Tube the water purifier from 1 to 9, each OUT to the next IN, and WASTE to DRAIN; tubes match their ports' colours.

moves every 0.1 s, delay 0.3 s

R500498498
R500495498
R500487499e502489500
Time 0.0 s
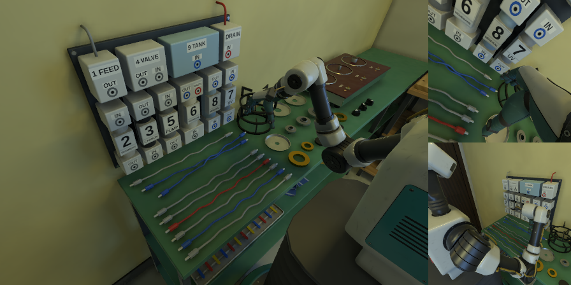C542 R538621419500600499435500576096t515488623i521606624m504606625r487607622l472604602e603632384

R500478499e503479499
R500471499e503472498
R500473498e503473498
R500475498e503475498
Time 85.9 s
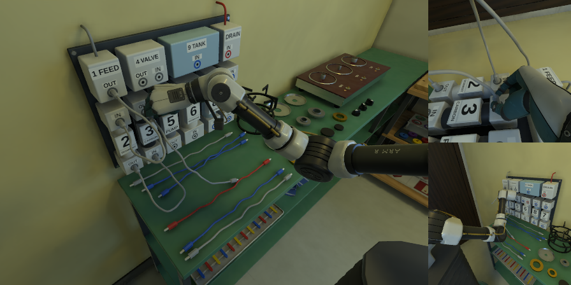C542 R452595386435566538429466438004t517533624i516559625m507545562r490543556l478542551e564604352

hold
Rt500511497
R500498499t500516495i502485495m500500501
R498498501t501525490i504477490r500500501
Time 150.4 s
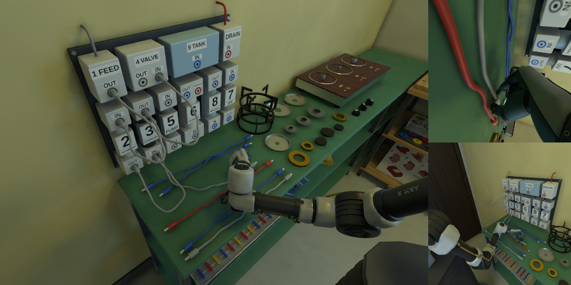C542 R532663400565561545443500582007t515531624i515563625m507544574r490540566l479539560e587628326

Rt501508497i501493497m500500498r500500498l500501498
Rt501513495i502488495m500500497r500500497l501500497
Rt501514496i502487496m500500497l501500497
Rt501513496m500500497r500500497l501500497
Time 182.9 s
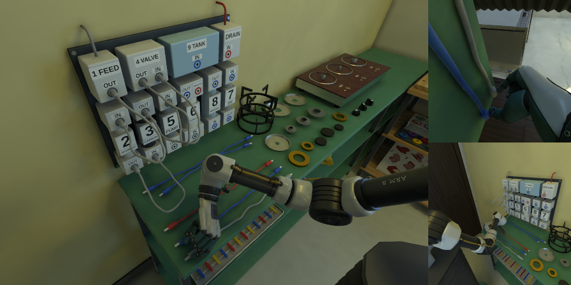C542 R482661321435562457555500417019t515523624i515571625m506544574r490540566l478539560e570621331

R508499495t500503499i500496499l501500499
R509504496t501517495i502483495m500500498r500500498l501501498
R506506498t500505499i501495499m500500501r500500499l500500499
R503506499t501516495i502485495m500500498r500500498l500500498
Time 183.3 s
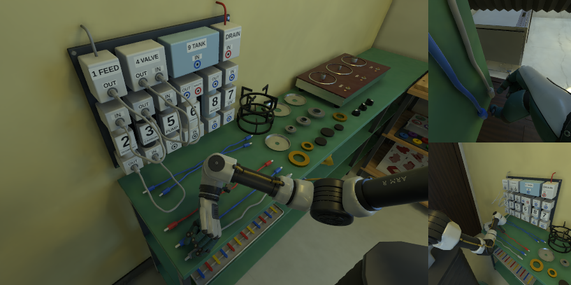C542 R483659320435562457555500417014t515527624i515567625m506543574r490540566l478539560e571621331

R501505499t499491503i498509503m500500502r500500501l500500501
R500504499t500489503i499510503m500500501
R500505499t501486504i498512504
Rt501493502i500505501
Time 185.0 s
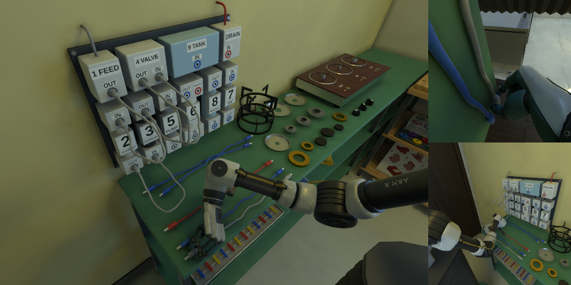C542 R485664319435562457555500417005t515531625i516559626m506543574r490540566l479539559e573622330

Ri502487495m500500497r500500497
Ri502486496m500500497r500500497l501501498
Rm500500497l500500498
Ri502486495m500500497r500500497l500500498
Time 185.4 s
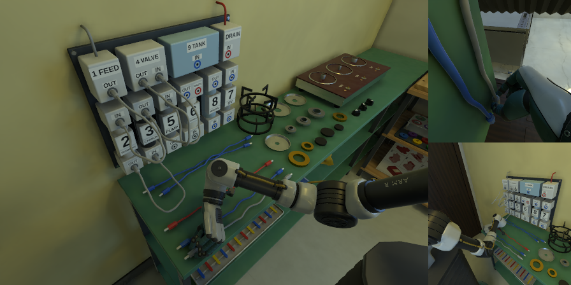C542 R485664319435562457555500417004t515532624i516558625m506544572r490540563l479539557e573622330

Rm500500497r500500497l500500498
R501496499
R501487499m500500497r500501498l500501498
R501477500
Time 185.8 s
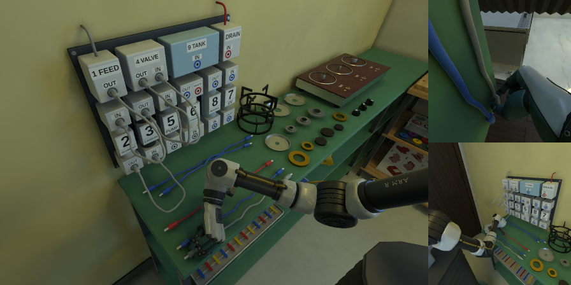C542 R485664319435562457555500417003t515533624i516558626m507544568r490540560l479540555e573622330

R500467504500504500500
R499465509501510499500m500501498r499501499l500501499
R498472519501519498500
R498482527501527497500
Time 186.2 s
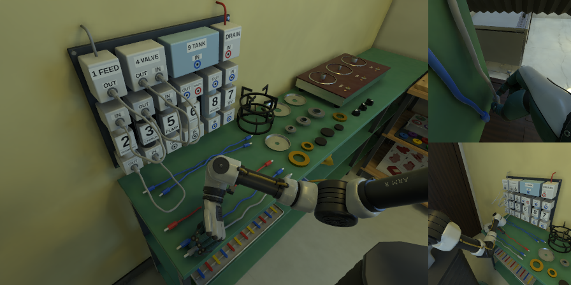C542 R485658320434562457555500416004t515532624i516558626m507544565r491541558l479541552e575622332

R498487535500533498500t502514496r500501499
R498488539499534499500
R497486545498535500500
R495484550497535501500
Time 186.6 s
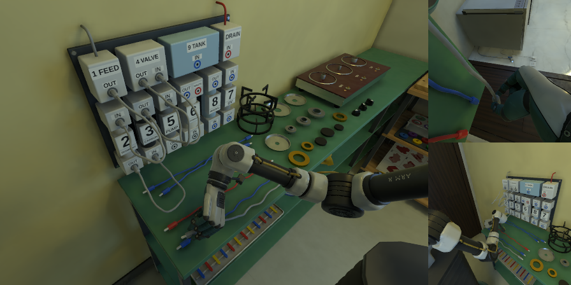C542 R484649328428565475533500406004t515532624i516558626m507545563r490542557l478541551e582622338

R493484555497535501500
R492487558496535500500
R492491559495535500500
R492496558494534501500
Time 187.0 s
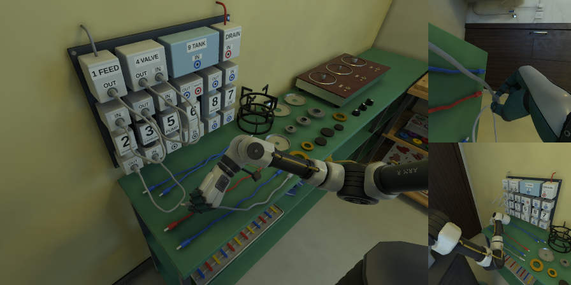C542 R481643350425565513480496402004t516532624i516558626m507545563r490542556l478542551e596619347

R490501555493531502500
R488504551494528503500
R485503543496520502500
R483502534498512501500
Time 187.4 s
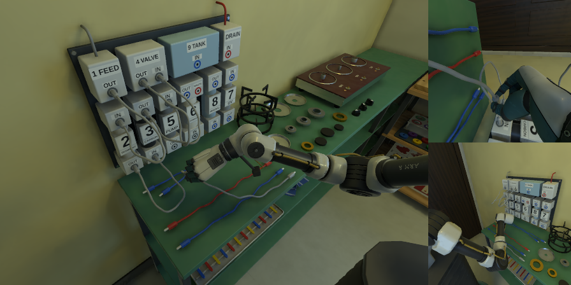C542 R478640372436567537442490419004t516532624i516558626m507545563r490542556l478542551e596618349

R484500525
R487500517500502500500
R493499509
hold
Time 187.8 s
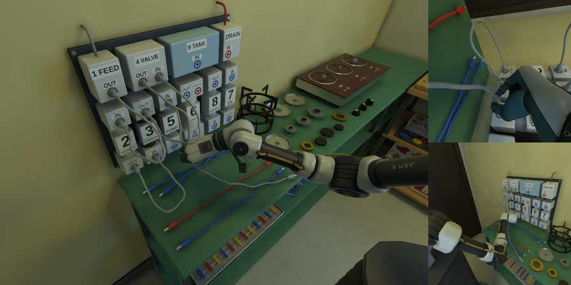C542 R472642392447569550421483441004t516532624i516558626m507545563r490542556l478542551e585616348

hold
hold
hold
R499498500503500502500
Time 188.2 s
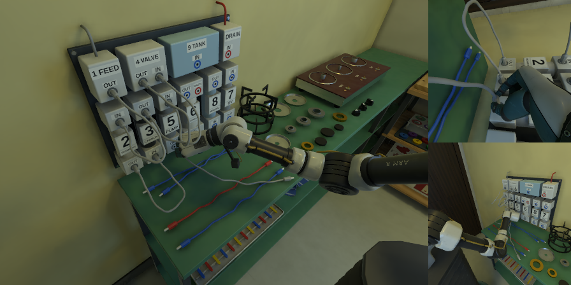C542 R469642396448569550421483442004t516532624i516558626m507545563r490542556l478542551e582615349

R498497502504500503500
R498498503503500503500
R498498503
R497498504
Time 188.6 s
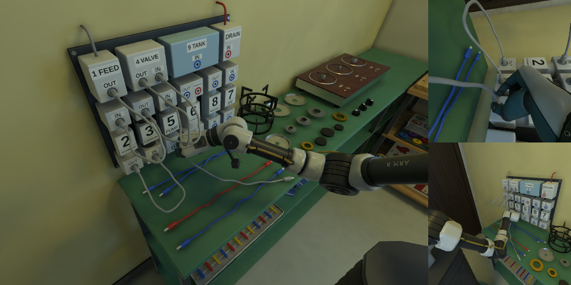C542 R469642396447568551421483441004t516532624i516558626m507545563r490542556l478542551e582615349

R496497504
hold
hold
hold
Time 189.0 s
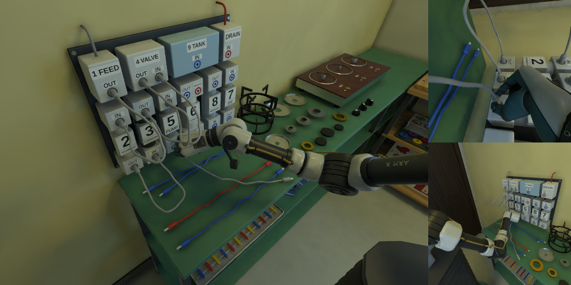C542 R467642398445565553421482441004t516532624i516558626m507545563r490542556l478542551e580615349

hold
R499497502
R497497505t501522492i504479491
R496496506t501528488i505473487
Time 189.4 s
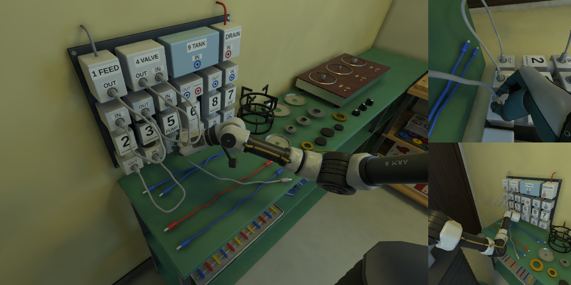C542 R467642398446565553421482441004t516532624i516558626m507545563r490542556l478542551e580614349

R496496507t501529488
R497497506501500500500i505472487
R497498505i505472486
hold
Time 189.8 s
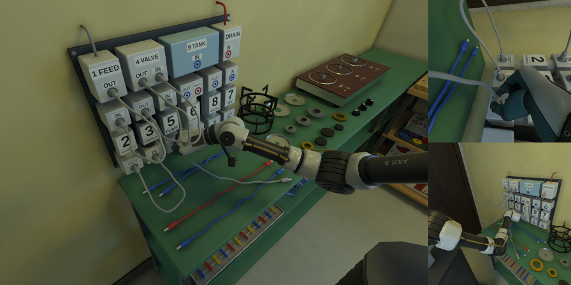C542 R466642399446566552421482441003t517533624i516557625m507545563r490542556l478542551e578614349

hold
hold
Rt499527489i505473487
R500498501t499514496i502487495
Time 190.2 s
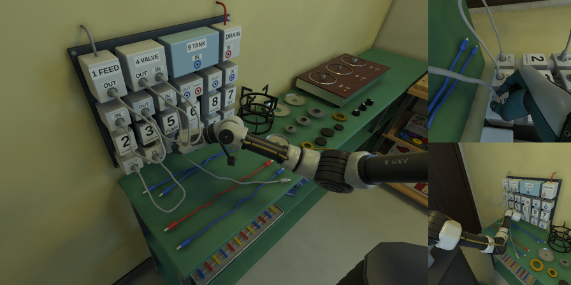C542 R465642400446566552422482441003t518533624i516557625m507545563r490542556l478542551e578613349

R502499498t500499500i499500500
R504499495501499500500t500498500i499502500
R507499491501497500500t501496500i500504500
R510499488500496500500t500495500i500507500m500499503r500499502l500499501
R511499487500497501500t498496500i499506500m500498504r500497503l501497503
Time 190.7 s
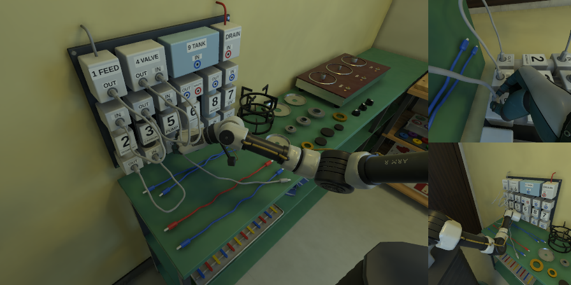C542 R466642400445565553422482440006t517531624i516559626m507545563r490542556l478542551e579614349

R508499490500498501500t498499500m500499507r500498506l501498505
Rt498501500r500499504l500499503
Rr500500503l500500502
Ri500499500m499500502r500500502l500500502
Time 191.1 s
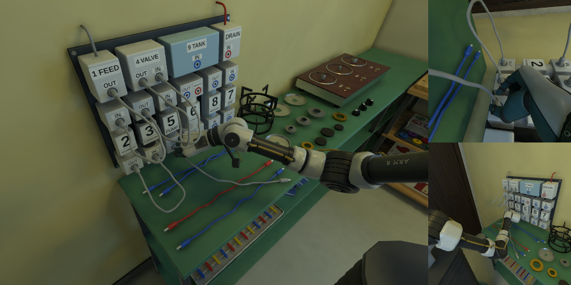C542 R469642396443565551424482437013t517527624i515565626m507544566r490541558l478540552e584615350

Rm499500502r500500502
R501498500t500505500i501494500m500500504r500500503l501500503
R502500501501500499500i501493500r500500503
Ri501493500
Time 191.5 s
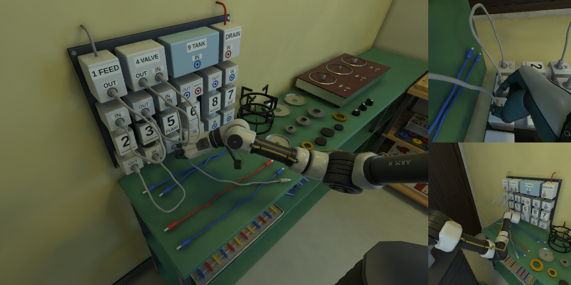C542 R470642395442565550425482437012t515528624i515566626m507543571r490540563l478539556e585615350

Rt500504500i501493500l500500501
R500498499t500504500i501494500
R500498500t499504500i500493499
R499498501t499504500i500493499
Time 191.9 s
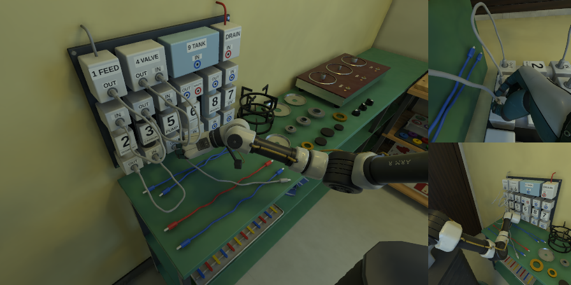C542 R470643396443565551425483437004t516532624i516560626m507543574r490540566l479539559e585615350

R498497503t500504500i501494499
R496496505t500505500i501497500
R495495508t500503499i501497499
R493494510t501520492i503481492m500500498r500500498l500500498
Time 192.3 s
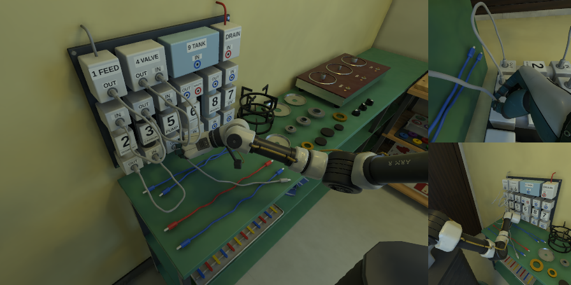C542 R470643396443565550425483436000t515536625i516553626m507543575r490540566l479539560e584615350

R491494512t501520492i503479491m500500497r500500497
R490493514t500515495i502486495m500500497r500500497l501500497
R489494516t500511497i501491497m500500497r500501498l501501498
R489495516
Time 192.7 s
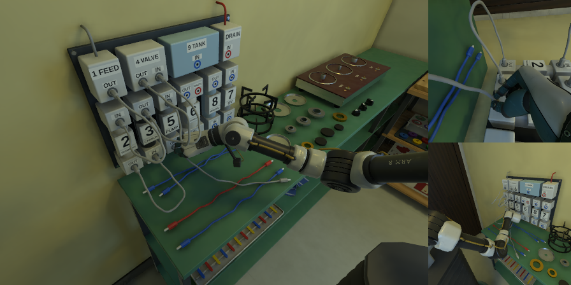C542 R469643397443566549425483436000t516535625i517552626m507543574r490540566l479539559e582614351

Rm500500499
Rt499512497
hold
hold
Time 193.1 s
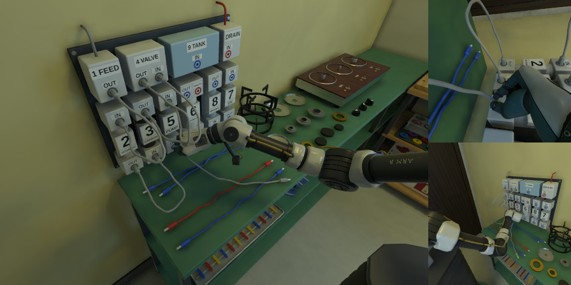C542 R468642397444567549425483436000t517534625i518551626m507543570r490541563l479540556e580612351

R490496513
R490496512
R490496512
hold
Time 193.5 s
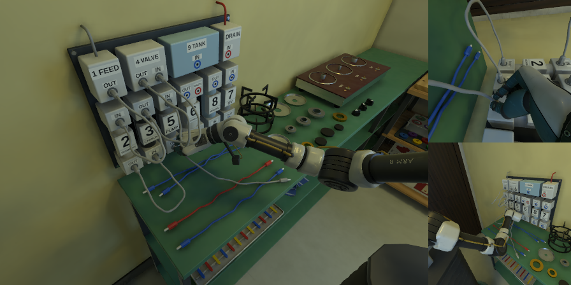C542 R468642397444567548425483437000t517533625i518550625m507543570r490541563l479540556e579612351

Rm500500501l500500501
hold
hold
R496498508t499510497i500494498r500500501
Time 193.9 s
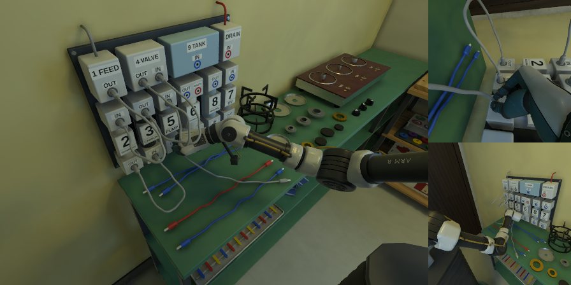C542 R467642398444567549425483437000t516534625i518551626m507543570r490541563l479540556e579613351

R499498505t499504499i499502500m500500501r500500502l500499501
R501499502t499497499i498511500m500500503l500500502
R503499500t499494499i497515500r500500502l500500502
R503499498i498515498
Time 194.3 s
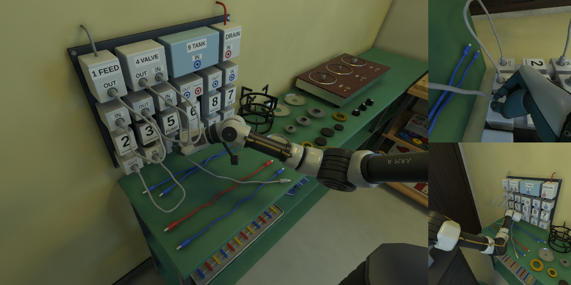C542 R467642397443566549425483437000t516534625i518551626m507543571r490541563l479540557e580613351

R504496494i498511498
R506487492i500503500
R510481491i500499501
R511478491
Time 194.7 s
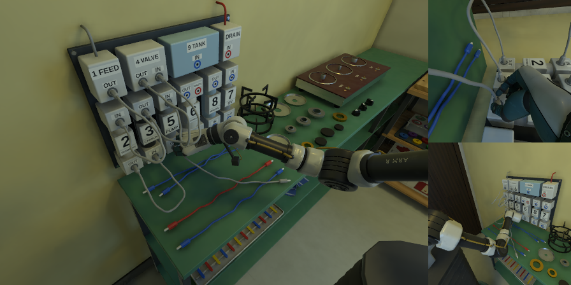C542 R468642398443565550424483437011t515529624i515565625m507543574r490541565l479540559e583614351

R513478492500501500500
R519481494498504497500i500499500
R526487496497508495500
R534498499495515492500
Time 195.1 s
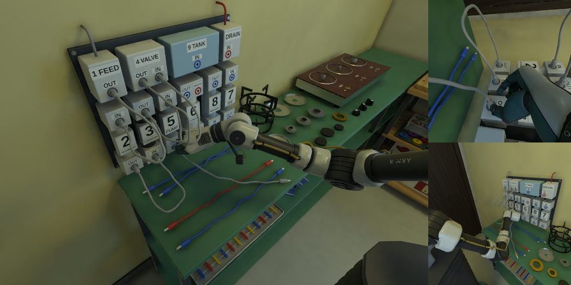C542 R472635395443565551424483437012t515528624i515566625m507543574r490541566l479540559e589614353

R539510502493520490500
R542516503492525490500
R543518502492529490500
R545517499492532491500
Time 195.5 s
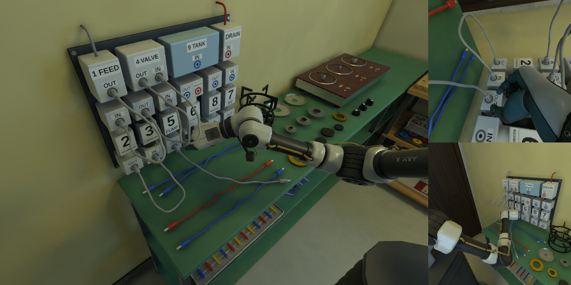C542 R482632394454570554417486446012t515528624i515566625m507543574r490541566l479540559e596613355

R546515497492534492500
R548514495493536494500
R549513494494537494500
R549513493495537495500
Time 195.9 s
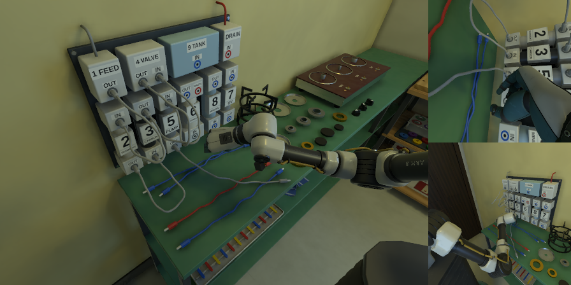C542 R500640396486581557402495483012t515528624i515566625m507543574r490541566l479540559e605616352

R549513493496538495500
R550515492496538495500
R551515491497537495500
R551515490499536495500
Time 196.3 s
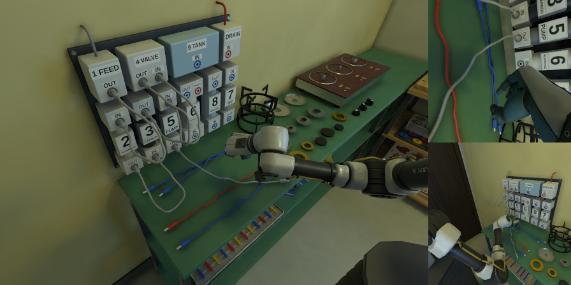C542 R524647394522586546408504538012t515528624i515566625m507543574r490541566l479540559e612620345

R549513490501535495500
R544509491504532497500
R536504492506528498500
R527500493506522499500
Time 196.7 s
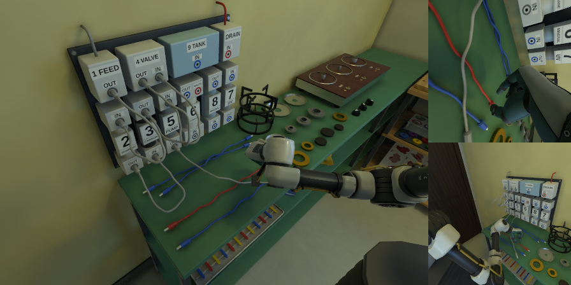C542 R543652391543585528434509574012t515528624i515566625m507543574r490541566l479540559e615622342

R519497494506516500500
R510497496504509500500
hold
hold
